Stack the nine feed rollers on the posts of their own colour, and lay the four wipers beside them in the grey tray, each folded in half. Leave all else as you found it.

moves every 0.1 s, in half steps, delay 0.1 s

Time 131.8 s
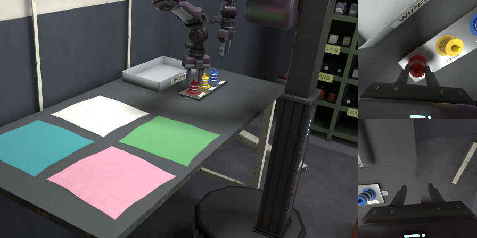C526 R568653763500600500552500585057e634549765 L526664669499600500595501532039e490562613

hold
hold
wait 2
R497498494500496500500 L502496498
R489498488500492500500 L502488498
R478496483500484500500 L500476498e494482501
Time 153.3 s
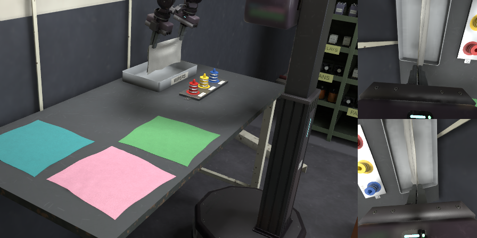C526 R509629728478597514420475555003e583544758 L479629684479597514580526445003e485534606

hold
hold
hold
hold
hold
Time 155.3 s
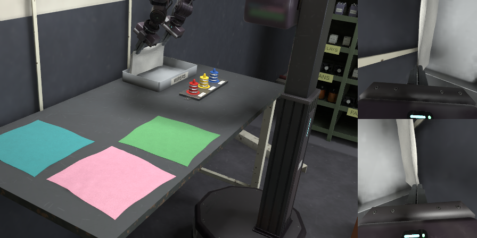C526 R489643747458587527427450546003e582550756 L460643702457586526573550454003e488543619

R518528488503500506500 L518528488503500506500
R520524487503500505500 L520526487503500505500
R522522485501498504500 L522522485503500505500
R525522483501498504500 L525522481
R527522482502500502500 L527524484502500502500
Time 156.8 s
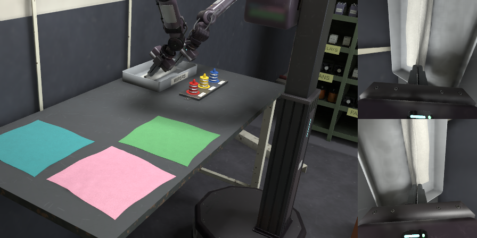C526 R506663736451582530431443544003e589560757 L478663692451582530569557456003e489555616

R518518488 L518518488
R518516488 L516516488
R516514490 L514514490
R509508493 L509508493
hold
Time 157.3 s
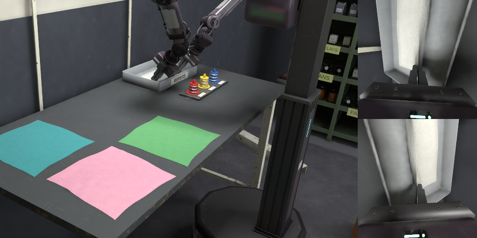C526 R510668734451582530431443544003e590562757 L482668689451582530569557456003e490558616

hold
hold
hold
hold
R498496498
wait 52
R502498500500500500523 L502498498500500500523
hold
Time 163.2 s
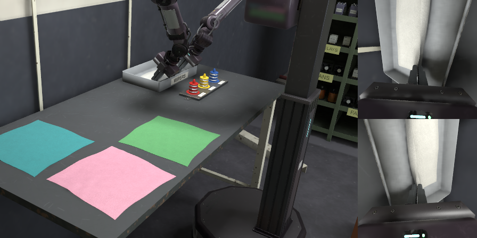C526 R510668734451582530431443544003e589563756 L482669689451582530569557456003e490558616

hold
L500498498
hold
hold
hold
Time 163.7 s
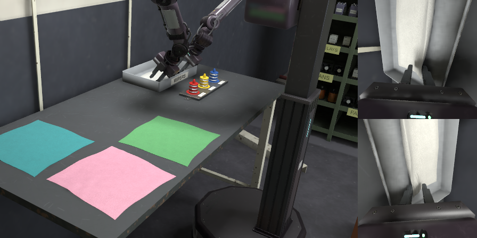C526 R510668734451582530431443544026e589563757 L482668689451582530569557456026e490558616

hold
R507490493 L507488495
R514480490500498500500 L513476492
R518472488 L518470488500498500500
R520468489498500498500 L520468489500498498500
R518466488497500494500e507484509 L520466489497500494500e493482491
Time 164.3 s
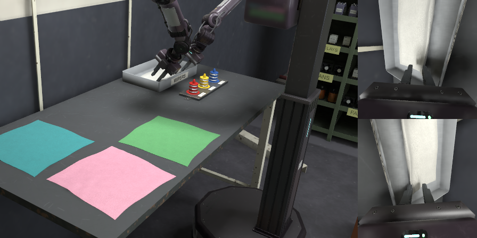C526 R512665732451582530430443543026e592561758 L484664688451582530570557456026e489557614

R516464488493500489520e501484506 L516466486493500489520e493476491
R506462485490500484500 L508464487490500484500
R498462484490500482500 L498464484488500482500
R489466476489500480500 L489466476489500480500
R486472470489500480500 L484472468489500480500
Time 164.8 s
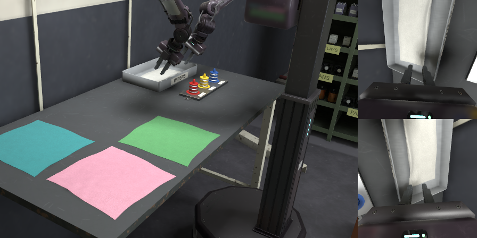C526 R515655729460589524424454547026e592557759 L487655685461589524575546453027e487551610

R484482468490500482500 L482480467488500482500
R482490467490500484500 L484490468490500484500
R482494467492500485500 L482494469492500487500
R482494467492500485500 L480496467492500487500
R479496465492500487500 L479496463492500487500
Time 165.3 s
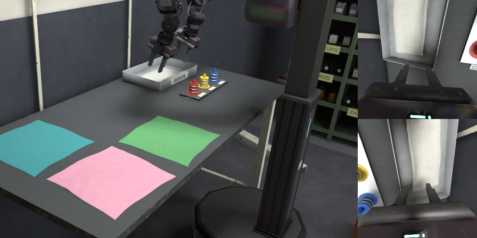C526 R510651721476596515418472550046e581557754 L482651676476596515581528449046e485546602

R475496462492500487500 L478496458492498487500
R474496458492500487500 L476496456492498485500e498486484
R472496456492500487500e446496452 L474496454492500485500e498488486
R470496451492498487500 L470496451492500487500
R467496449492498487500 L467496447491498489500
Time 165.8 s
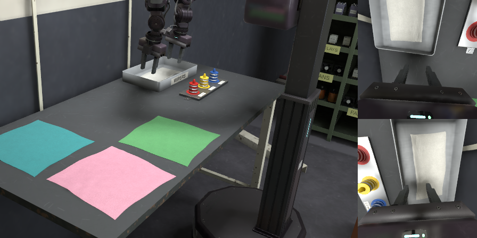C526 R503650710489599507416487552046e569557744 L475650665489599507585513448046e485543596

R465498445493498489500 L464498440491498489500
R460496440495498491500 L462496438493498491500
R457498435497498494500 L459498432495498493500
R456498437497498495500 L457498431497498495500
R473496460 L474498456
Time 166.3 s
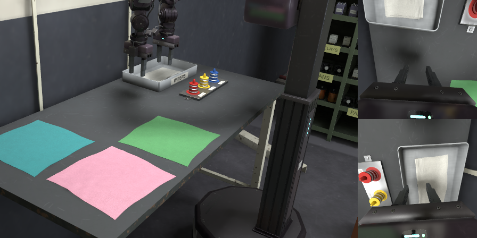C526 R491650694499600501414499551046e555558725 L464650649499600501586501449046e485542587

L494498487
hold
hold
hold
hold
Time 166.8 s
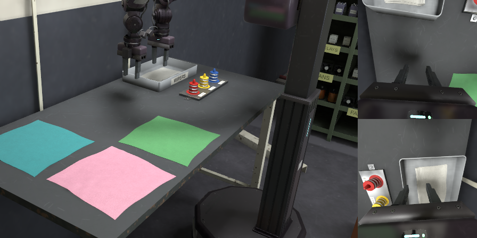C526 R488649690500600500414500550046e552557719 L460649643500600500586500450046e485542584

R503500496
R504500499
hold
hold
hold
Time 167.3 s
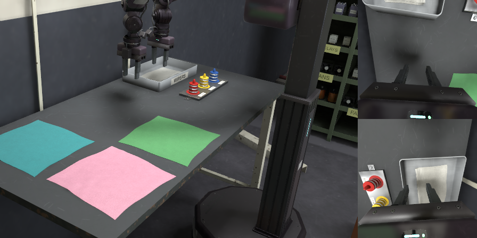C526 R487650689500600500413500550046e551558718 L460650643500600500586500450046e485542584

hold
hold
B500504500
B500510500
L502498498 B500516500
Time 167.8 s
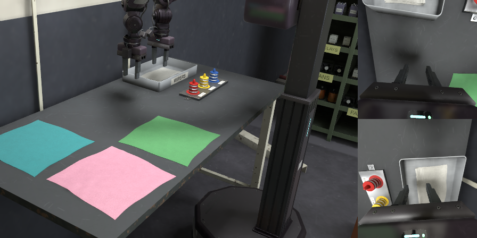C526 R487650689500600500414500550046e551558718 L460650643500600500586500450046e485542584

B500521500
B500526500
B500530501
B500535501
B500539500
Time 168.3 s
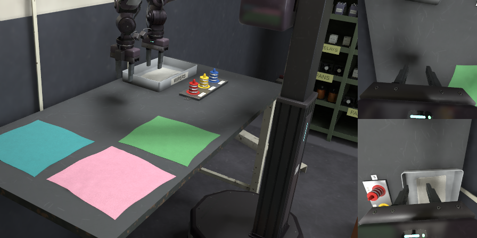C526 R481650678500600500413500550046e545558707 L454650632500600500586500450046e479542573

B500543500
B499546501
B499549501
B500552500
B500555500
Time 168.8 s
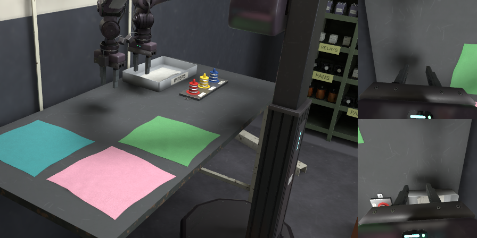C526 R468650657500600500413500550046e532558687 L441650611500600500587500450046e466542552

B500557500
B500558501
B500559501
B500560501
B500561500
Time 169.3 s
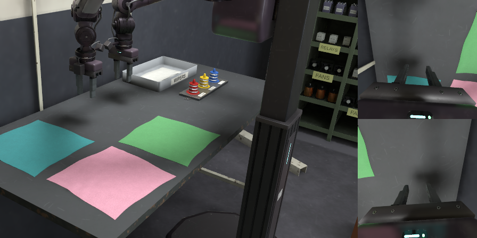C526 R451650630500600500413500550046e515558660 L424650584500600500587500450046e450542525

B499560500
B499559500
B500558501
B500557501
B500554500
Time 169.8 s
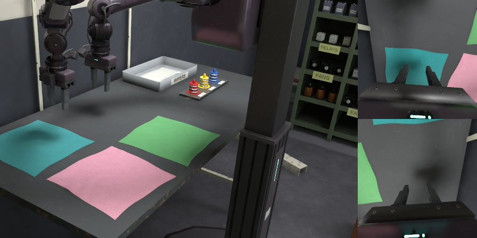C526 R434650602500600500413500550046e498558632 L407649556500600500587500450046e433542497

B500552500
B500549501
B500546501
B500542500
B500538500
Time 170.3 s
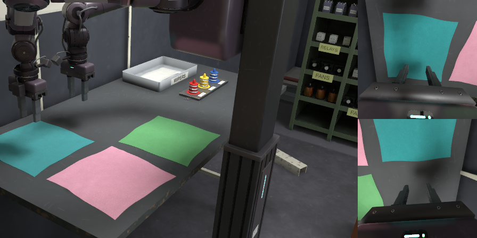C526 R419650578500600500413500549046e483558608 L392650532500600500587500450046e418542473

B499534500
B499530500
B500525500
B500519501
B500514500
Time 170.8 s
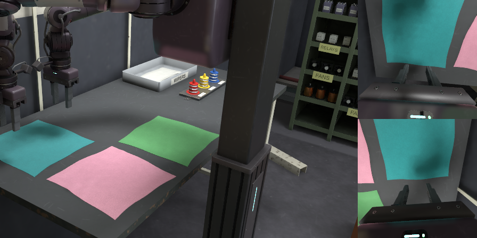C526 R410650562500600500413500550046e474558592 L383650516500600500587500450046e409542458

B500509500
B500504500
hold
hold
R504504501 L504504501
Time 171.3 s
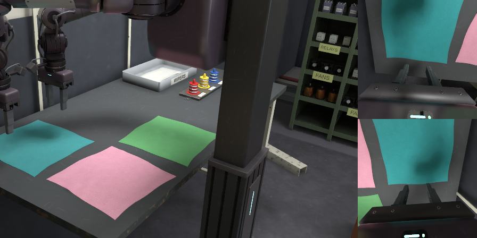C526 R407650559500600500413500549046e471558589 L381650512500600500587500450046e406542454

R504512501 L502512500
R504524501 L504524503
R506534503 L505534505
R507544505 L507544507
R507550507 L509550507
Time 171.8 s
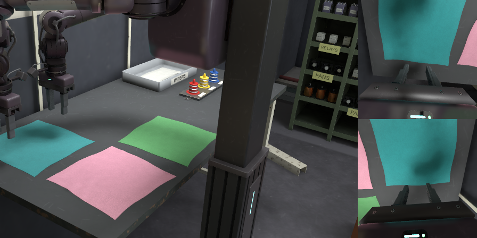C526 R408655559500600500413500549046e472560587 L381655513500600500587500450046e406544456

R507550505 L507552505
R505550505 L505550505
R504546501 L506544503
R504538501 L504538503
R506526501 L504528501
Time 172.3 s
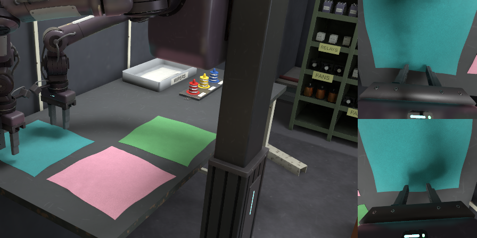C526 R408669560500600500413500549046e472567580 L382669514500600500587500450046e407552461

R506514501 L504516501
R506504503
hold
hold
hold
L502498500
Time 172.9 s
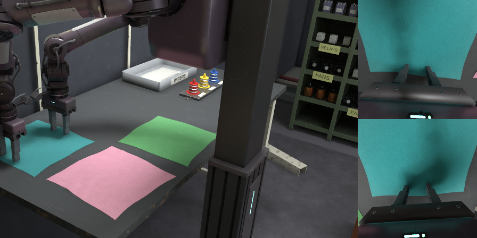C526 R408674560500600500413500549046e472569577 L382673514500600500587500450046e407555463

hold
R508496501
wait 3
R506500501 L502500500
R504502501 L502502500
R504504501 L504504501
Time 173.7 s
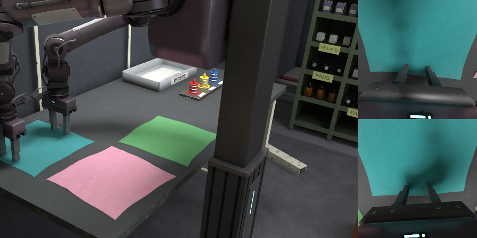C526 R408674561500600500413500549046e472569577 L382674515500600500587500450046e407555463

R506506499 L504506501
R506508499 L504508501
L504510501
R506508499500500500490 L504508501500500500490
R506508499500500500490 L504508501500500500490
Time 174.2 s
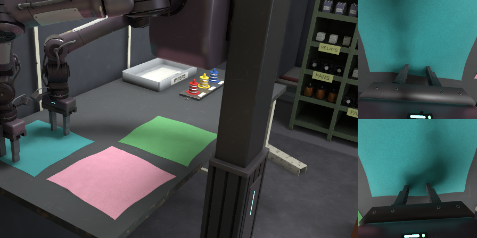C526 R408674561500600500413500549046e472569575 L382674515500600500587500451046e407556464

R506508499500500500490 L504506501500500500490
R506506501500500500490
R506506501498500500490 L502506498502500500490
R504506501498500502490 L502506498502500500490
R506506501500500502490 L502506498500500500490
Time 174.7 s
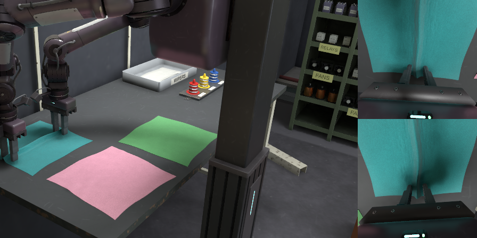C526 R408674560500600500413500549028e472570575 L382674515500600500587500451028e407556464

R506506501500500500490 L502504500500500500490
R504506501500500500491 L502504500500500500491
R504506501500500500493 L502506500500500500491
R506506501500500500495 L502506498500500500495
L502506498500500500495
